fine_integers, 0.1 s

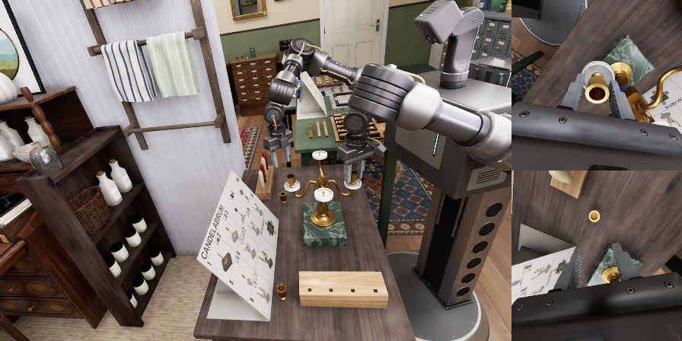R 524 -253 224, -2 1 -100, -93 -36 2, 49. L 328 -31 231, 3 -1 -100, 98 21 3, 38. Base. Camera 718 703 780, -8 -86 -51, -97 18 -15
52418,-25308,22366,25852,-17758,-338,4875,32757,-3112,23078,19570,24194,211,3772,0,0,0

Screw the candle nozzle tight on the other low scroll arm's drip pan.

52432,-25304,22373,25852,-17759,-340,4875,32790,-3072,23102,15251,27170,108,3771,0,0,0
